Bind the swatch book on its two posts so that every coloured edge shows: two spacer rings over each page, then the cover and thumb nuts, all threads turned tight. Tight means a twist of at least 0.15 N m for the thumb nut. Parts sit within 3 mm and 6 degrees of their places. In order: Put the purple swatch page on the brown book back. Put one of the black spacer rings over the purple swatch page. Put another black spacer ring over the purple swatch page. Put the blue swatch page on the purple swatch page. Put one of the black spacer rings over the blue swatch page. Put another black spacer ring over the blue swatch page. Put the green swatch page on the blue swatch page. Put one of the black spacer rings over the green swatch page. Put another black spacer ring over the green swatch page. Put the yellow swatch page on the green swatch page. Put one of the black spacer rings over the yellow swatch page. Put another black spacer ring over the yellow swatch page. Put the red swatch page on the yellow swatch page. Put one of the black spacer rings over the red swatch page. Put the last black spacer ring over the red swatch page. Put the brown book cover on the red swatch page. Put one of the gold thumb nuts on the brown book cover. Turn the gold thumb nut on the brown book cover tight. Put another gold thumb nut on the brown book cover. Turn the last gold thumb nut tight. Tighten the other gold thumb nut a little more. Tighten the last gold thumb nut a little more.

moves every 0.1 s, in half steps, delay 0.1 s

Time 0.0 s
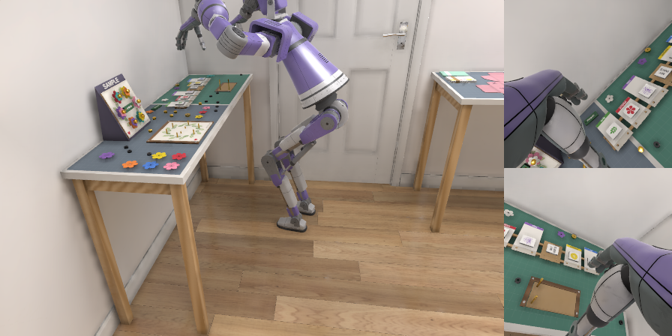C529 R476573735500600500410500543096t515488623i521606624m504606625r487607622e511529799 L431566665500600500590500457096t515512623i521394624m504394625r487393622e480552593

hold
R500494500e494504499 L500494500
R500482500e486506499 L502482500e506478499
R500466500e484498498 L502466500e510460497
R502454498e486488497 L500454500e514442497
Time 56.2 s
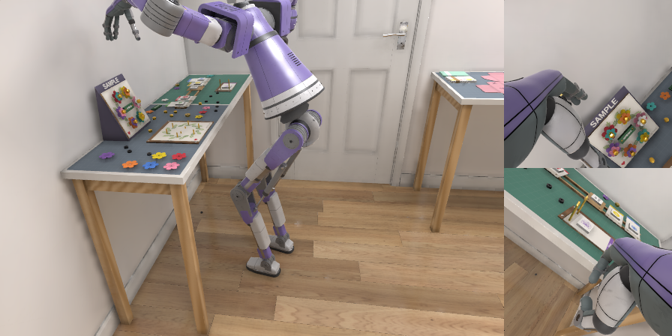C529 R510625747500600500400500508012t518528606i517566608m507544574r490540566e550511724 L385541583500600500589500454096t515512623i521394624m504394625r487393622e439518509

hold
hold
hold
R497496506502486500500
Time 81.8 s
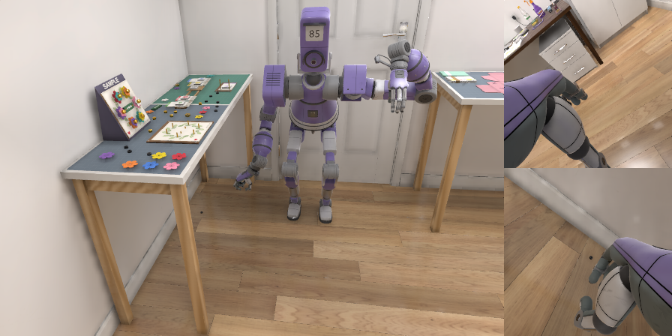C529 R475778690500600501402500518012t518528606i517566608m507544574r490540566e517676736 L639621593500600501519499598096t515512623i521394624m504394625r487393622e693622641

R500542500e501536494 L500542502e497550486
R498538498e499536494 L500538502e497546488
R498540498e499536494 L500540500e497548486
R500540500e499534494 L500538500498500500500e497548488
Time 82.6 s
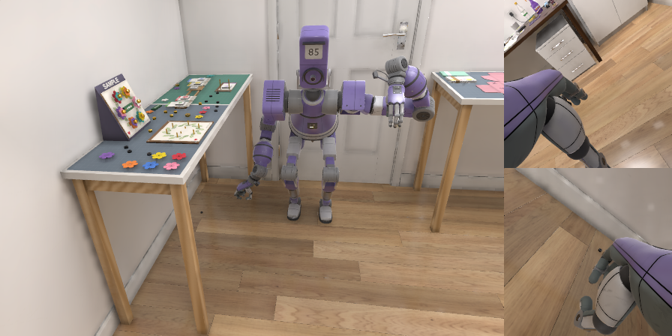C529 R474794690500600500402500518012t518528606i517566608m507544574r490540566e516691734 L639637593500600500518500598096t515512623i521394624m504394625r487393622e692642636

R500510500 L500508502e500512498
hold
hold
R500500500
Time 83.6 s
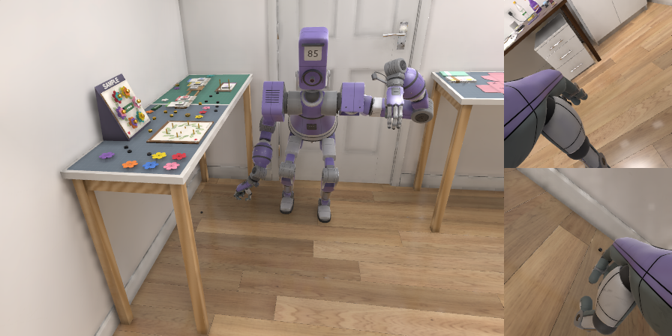C529 R473795691500600500402500518012t518528606i517566608m507544574r490540566e515692734 L637638595500600500518500598096t515512623i521394624m504394625r487393622e691644636

B490472500
B488468500
B487466500
B487465500
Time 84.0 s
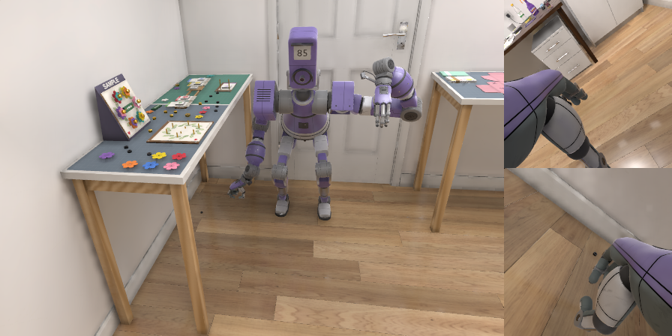C529 R462795697500600500402500518012t518528606i517566608m507544574r490540566e506692740 L626638601500600500518500598096t515512623i521394624m504394625r487393622e681644642

B488467500
B489470500
B490474500
B492481500
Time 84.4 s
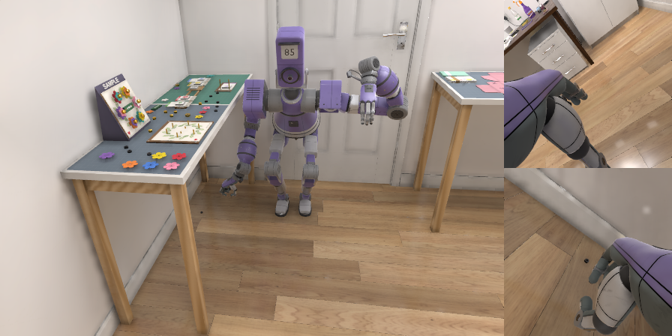C529 R449795705501600500402500518012t518528606i517566608m507544574r490540566e493692748 L614638609500600500518500598096t515512623i521394624m504394625r487393622e668644649

B495488500
hold
hold
hold
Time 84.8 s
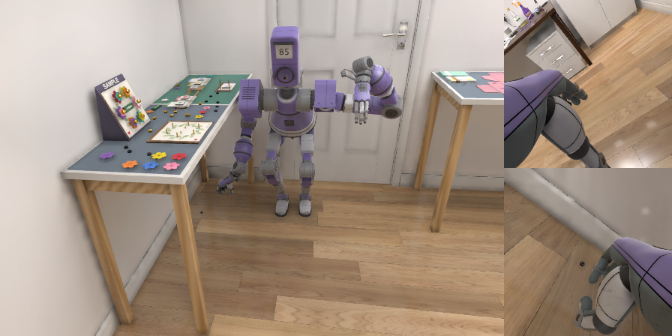C529 R445795707501600500402501518012t518528606i517566608m507544574r490540566e487692752 L610638611500600500518500598096t515512623i521394624m504394625r487393622e663644653

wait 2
Ri501498501
hold
Ri501498501
Ri501498501
Ri501504502
hold
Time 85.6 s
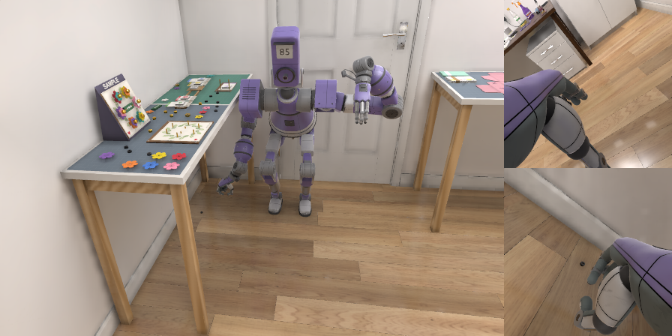C529 R446795707500600500402500518011t518528606i519564609m507544574r490540566e488692751 L610638611500600500518500598096t515512623i521394624m504394625r487393622e663644653

Ri501504502
Ri501504502
Ri501504502
Ri501504501
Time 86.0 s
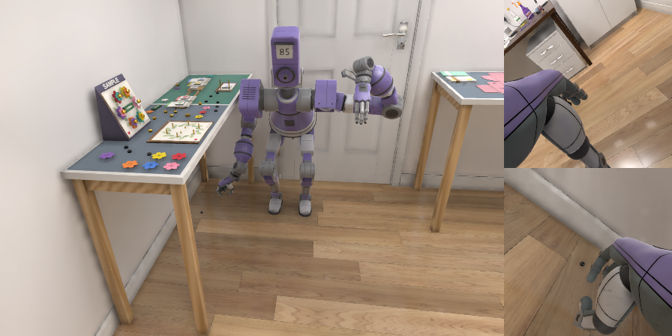C529 R446795707500600500402500518013t518528606i520569612m507544574r490540566e488692751 L610638611500600500518500598096t515512623i521394624m504394625r487393622e663644653

Ri502504501
Ri501504501
Ri501504501
Rt512505503i500512503m499500507r500500502
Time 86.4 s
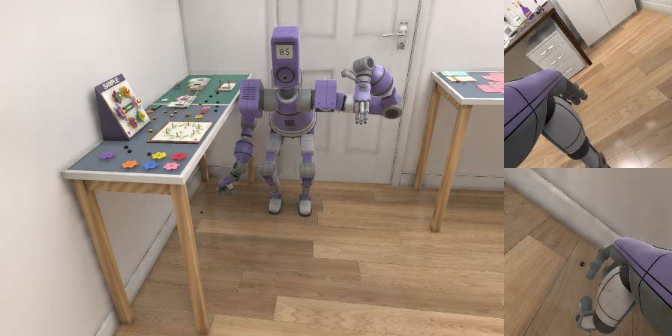C529 R446795707500600500402500518016t518528606i521574613m507544574r490540566e488692751 L610638611500600500518500598096t515512623i521394624m504394625r487393622e663644653

Rt535523500i502533503m498510532r500499516
Rt546541489i503549496m497553551r497525547
Rt536555475i504549485m498597528r493576547
Rt508555467i503534481m500597494r493598517
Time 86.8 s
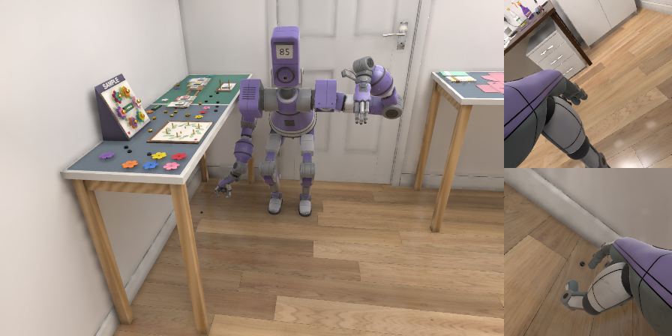C529 R446795707500600500402500518020t551547608i523608617m504556609r490540587e488692751 L610638611500600500518500598096t515512623i521394624m504394625r487393622e663644653

Rt492538476r495580483
Rt491519485i501505495m501511492r499528486
Rt494503499i501496504m500494505r500505495
Rt495493510i502486512m500449521r502473516
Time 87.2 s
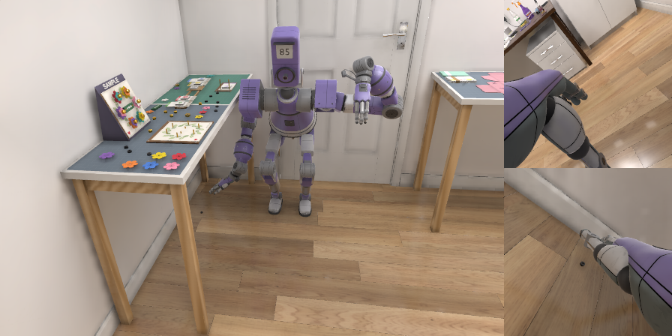C529 R446795707500600500402500518029t561601574i526641599m504650606r482640603e488692751 L610638611500600500518500598096t515512623i521394624m504394625r487393622e663644653

Rt489485517i502481516m501405497r505423509
Rt480480517i502479515m501406456r507403469
Rt479484510m500444442r506430443
Rt485491504i501490505m500486461r503476448
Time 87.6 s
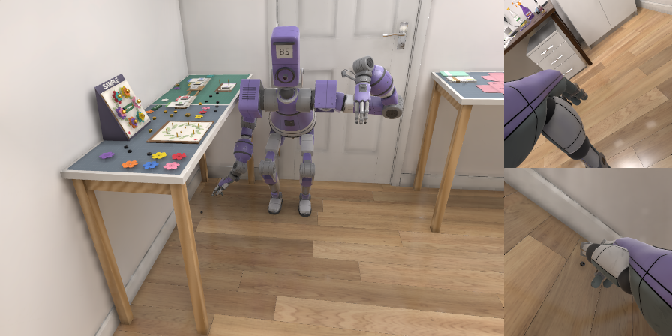C529 R446795707500600500402500518000t549588591i529622615m505553607r488561612e488692751 L610638611500600500518500598096t515512623i521394624m504394625r487393622e663644653

Rt492496500i500493503
Rt498498501m500500493r500502493
Ri497499501m500501495r500501497
Ri497506498
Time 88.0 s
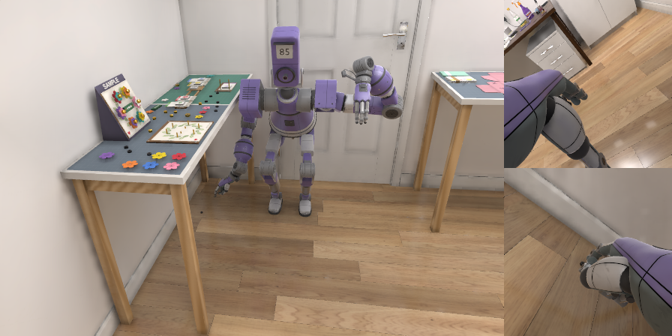C529 R446795707500600500402500518000t533579594i529611621m505539567r490537560e488692751 L610638611500600500518500598096t515512623i521394624m504394625r487393622e663644653

Rt500499501i497506498
Ri497505497
Ri497505497
Ri498505497
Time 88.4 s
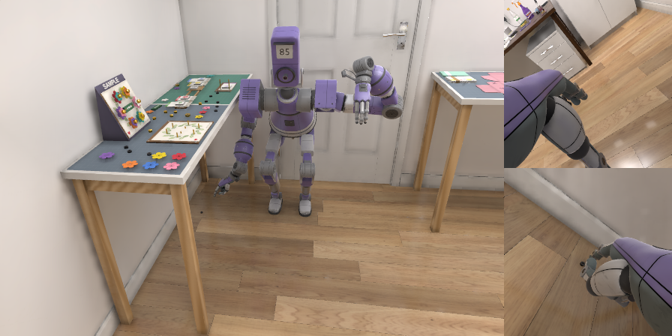C529 R446795707500600500402500518000t533578595i525617619m505540564r490538558e488692751 L610638611500600500518500598096t515512623i521394624m504394625r487393622e663644653

Ri500505497
Ri500505497
Ri500505497
Ri500505497
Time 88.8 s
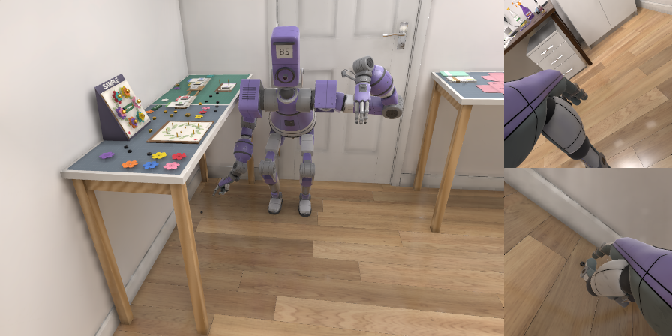C529 R446795707500600500402500518000t533578595i524623615m505540564r490538558e488692751 L610638611500600500518500598096t515512623i521394624m504394625r487393622e663644653

Ri501505497
Ri501505497
hold
Ri500502498
R496504504502500498500
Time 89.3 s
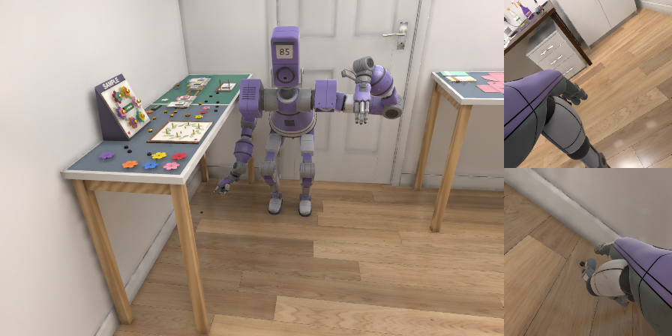C529 R446795707500600500402500518000t533578595i525630610m505540564r490538558e488692751 L610638611500600500518500598096t515512623i521394624m504394625r487393622e663644653

R487514511505498494500e497506494
R472526517509498491500i500502498e495516485
R461538526513498487500i500502498e493524475
R450546533514498481500e485530468
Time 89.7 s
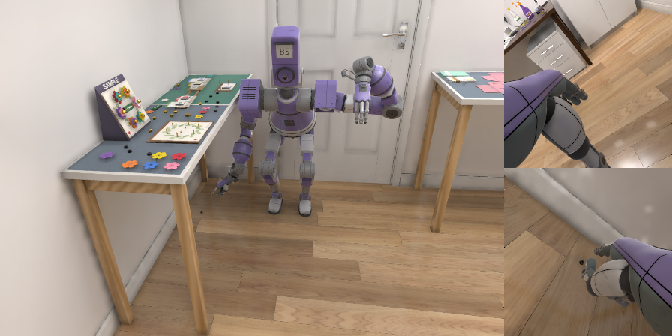C529 R443798709504600504402503518000t533578595i524629612m505540564r490538558e487694750 L610638611500600500518500598096t515512623i521394624m504394625r487393622e663644653

R448548535512500479500i500502498e484532462
R446546533506502477500i500502498e482534458
R449544529500504476500e481532454
R456540522492504479500i500502499e481532452
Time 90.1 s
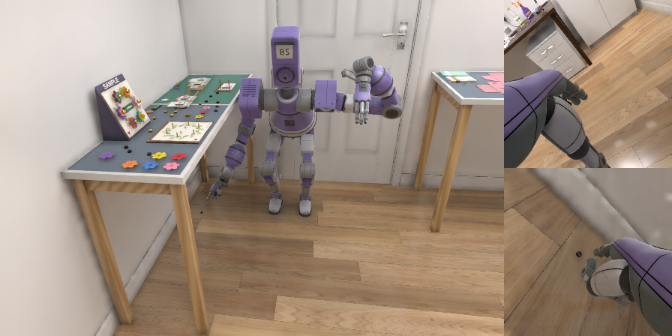C529 R433808717519597512403517518000t533578595i524627613m505540564r490538558e483701742 L610638611500600500518500598096t515512623i521394624m504394625r487393622e663644653

R463536512488504485500e483528452
R471532507485506488500e485524454
R478528502483508492500i500502498e486522458
R484522498484506496500e490516465
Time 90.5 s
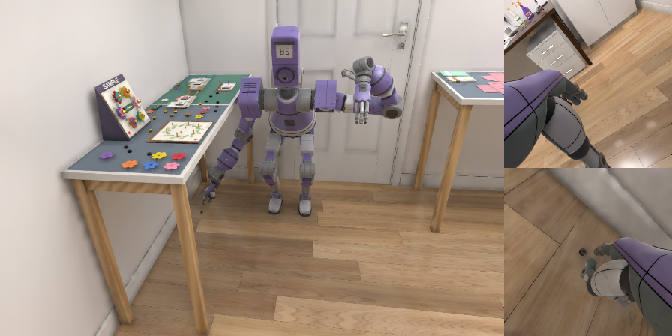C529 R425816719532595503407531520000t533578595i524628612m505540564r490538558e479706732 L610638611500600500518500598096t515512623i521394624m504394625r487393622e663644653

R490514497488504499500e493510475
R494510497494504501500i501504497e496506483
Ri501503498e499504492
hold
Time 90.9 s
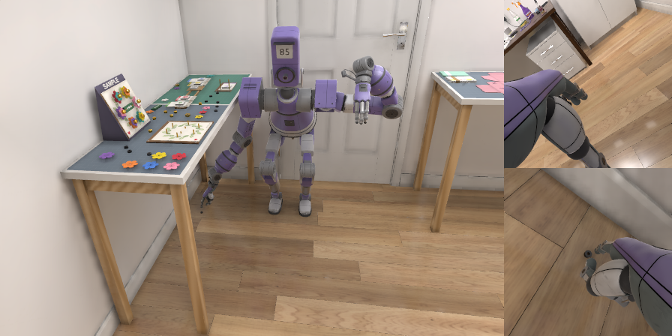C529 R423819718534594493408534521000t533578595i524631610m505540564r490538558e477709726 L610638611500600500518500598096t515512623i521394624m504394625r487393622e663644653

R500500500500500500500
Ri500502498
hold
R500502498i500501499
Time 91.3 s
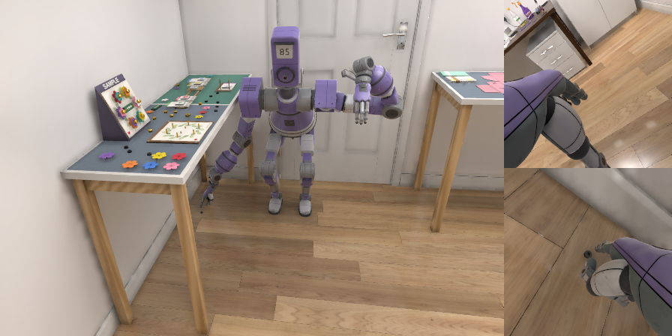C529 R423820718533594493408534521000t533578595i525634608m505540564r490538558e477709726 L610638611500600500518500598096t515512623i521394624m504394625r487393622e663644653

R500506496502502500500i500499501
R498510496
R500512496504502498500
R500512496
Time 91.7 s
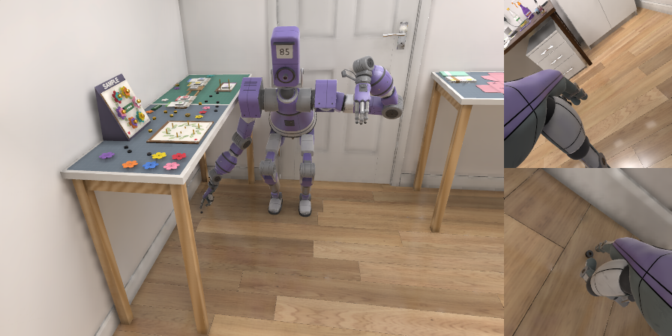C529 R422821718533594493409534523000t533578595i525633608m505540564r490538558e477710724 L610638611500600500518500598096t515512623i521394624m504394625r487393622e663644653

R501512494504502498500i500501499
R498510496504502498500
R500510496504502498500i500500499
R500512496504502500500i500499501
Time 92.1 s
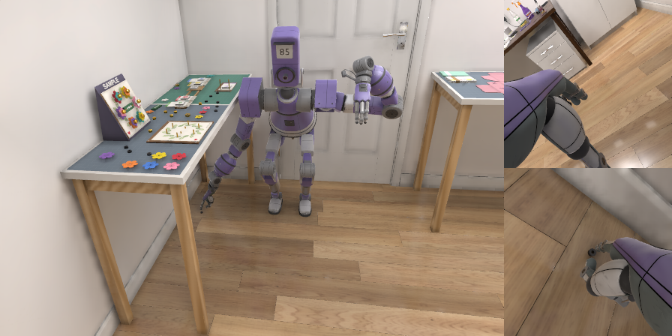C529 R422823717534594495409534525000t533578595i525634607m505540564r490538558e474711721 L610638611500600500518500598096t515512623i521394624m504394625r487393622e663644653

R500512496504502500500
R498512496504502500500
R498512498504500500500i499500500
R500512498i500501499
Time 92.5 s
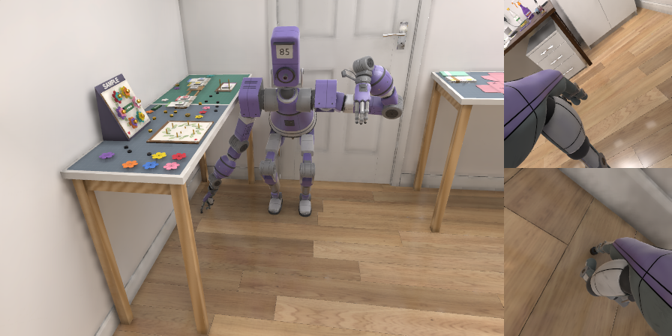C529 R422826716534594497410533527000t533578595i525633608m505540564r490538558e472712716 L610638611500600500518500598096t515512623i521394624m504394625r487393622e663644653

R500510500
R500510500
R500510500i500499501
R500500500
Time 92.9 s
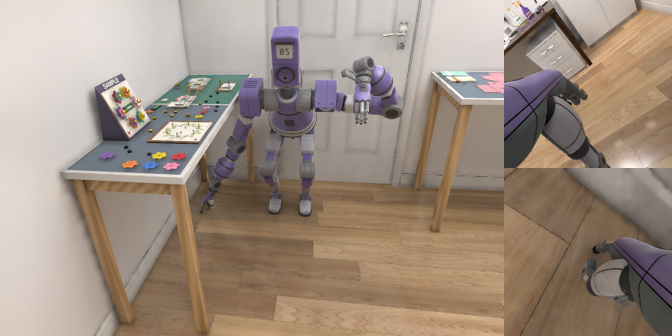C529 R422828716534594498410533527000t533578595i525635607m505540564r490538558e469712712 L610638611500600500518500598096t515512623i521394624m504394625r487393622e663644653

hold
Ri500499501
hold
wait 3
R504500498
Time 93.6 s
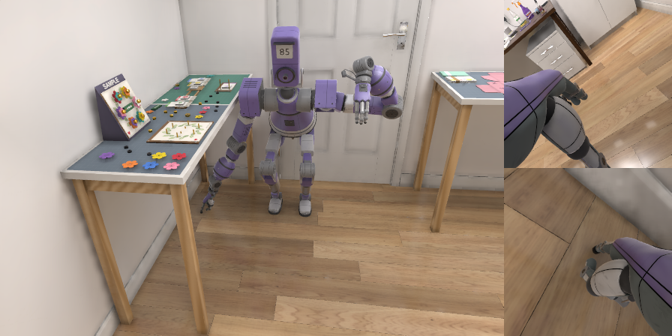C529 R422828716534594498410533527000t533578595i524634607m505540564r490538558e469712712 L610638611500600500518500598096t515512623i521394624m504394625r487393622e663644653

R509502495i500499501
R515502493500500498500
R519502492
R525502491
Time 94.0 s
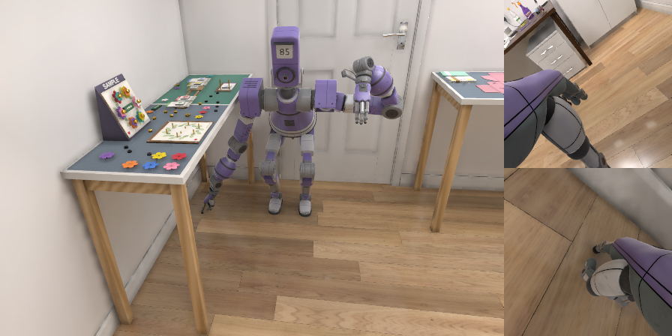C529 R424828715534594498410533527000t533578595i524634607m505540564r490538558e471712713 L610638611500600500518500598096t515512623i521394624m504394625r487393622e663644653

R529500489
R531502487
R531502487
R531502487
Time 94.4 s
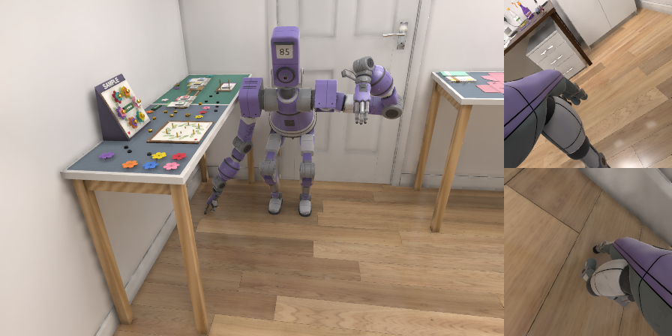C529 R429828713534594499410533527000t533578595i524634607m505540564r490538558e478713716 L610638611500600500518500598096t515512623i521394624m504394625r487393622e663644653

R531502487
R532502485
R531502487
R531502487
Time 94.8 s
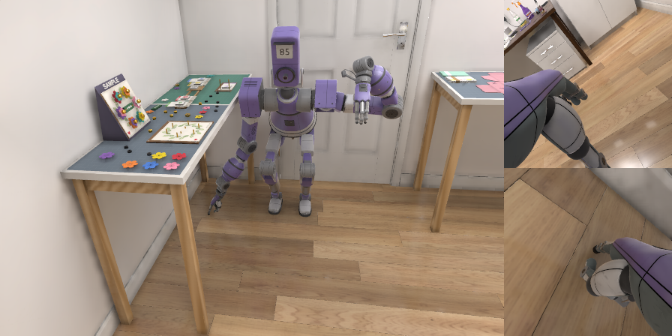C529 R436828710534594499410533527000t533578595i524634607m505540564r490538558e484714717 L610638611500600500518500598096t515512623i521394624m504394625r487393622e663644653

R531502487
R531502487
R533502487
R531502487
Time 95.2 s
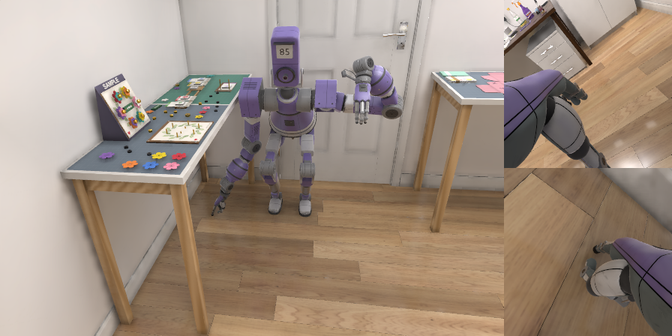C529 R442828708534594499410533527000t533578595i524634607m505540564r490538558e490715717 L610638611500600500518500598096t515512623i521394624m504394625r487393622e663644653

R531502487
R531502487
R531502487e513496509
R534502485e506494517
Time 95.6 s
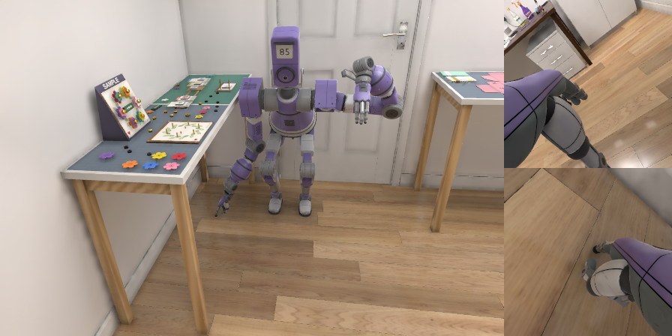C529 R448828705534594499410533527000t533578595i524634607m505540564r490538558e496715717 L610638611500600500518500598096t515512623i521394624m504394625r487393622e663644653

R500500500500500500500e500500500
hold
hold
hold
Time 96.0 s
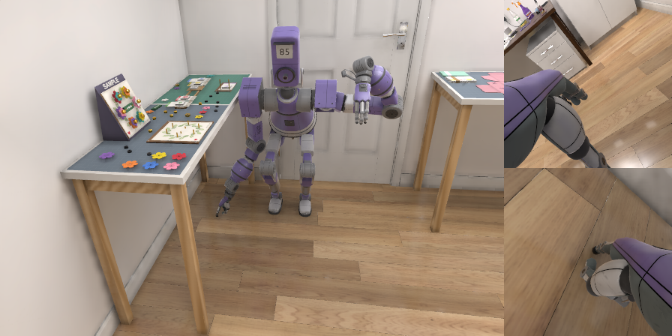C529 R449828705533594499409532527000t533578595i524633608m505540564r490538558e497714717 L610638611500600500518500598096t515512623i521394624m504394625r487393622e663644653

Ri500499501
hold
Re491498507
Ri500499501e478494522
Re467490531
Re461488530
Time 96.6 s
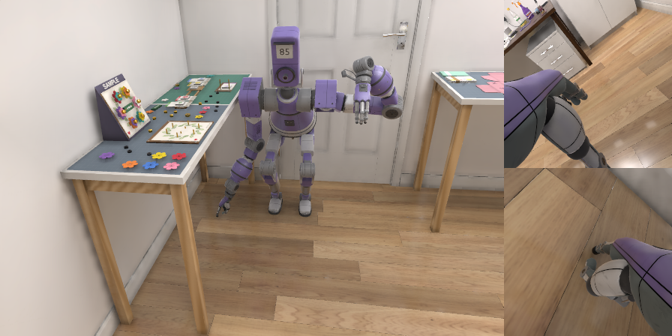C529 R449828705533594499409532527000t533578595i524633608m505540564r490538558e495714719 L610638611500600500518500598096t515512623i521394624m504394625r487393622e663644653

Ri500499501e459488526
Re455488524
Re454486519
Re452486515
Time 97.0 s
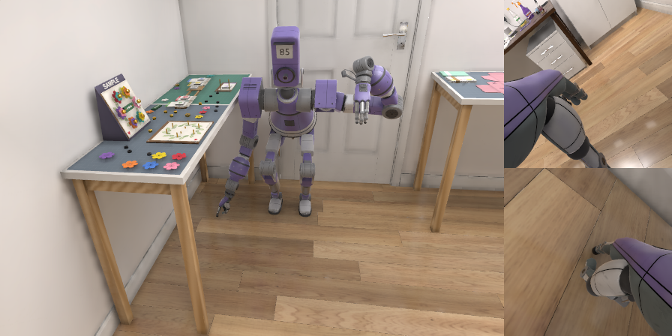C529 R449828705533594499409532527000t533578595i524633609m505540564r490538558e487711725 L610638611500600500518500598096t515512623i521394624m504394625r487393622e663644653

Re451486511
Ri500499501e451486507
R500500502e460490502
hold
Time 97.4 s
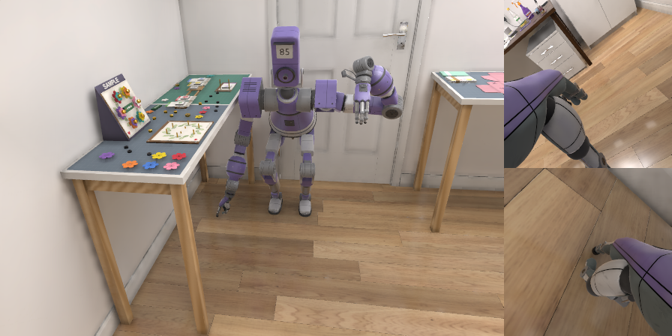C529 R449828705533594499409532527000t533578595i524633609m505540564r490538558e478709727 L610638611500600500518500598096t515512623i521394624m504394625r487393622e663644653

hold
Ri500499501
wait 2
R504502498
R508502497500500498500
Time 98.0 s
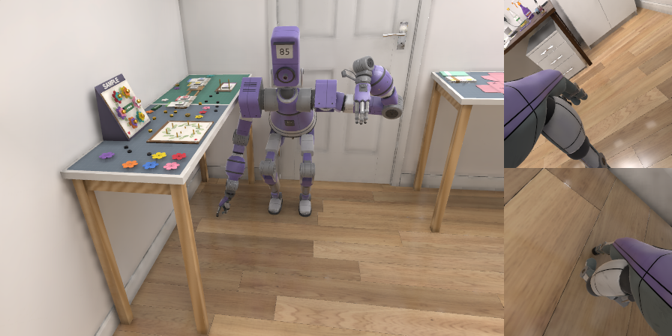C529 R449828705533594499409532527000t533578595i524632609m505540564r490538558e475708727 L610638611500600500518500598096t515512623i521394624m504394625r487393622e663644653

R513500495498500496500
R517500494
R521500492498500496500
R525498489499500494500
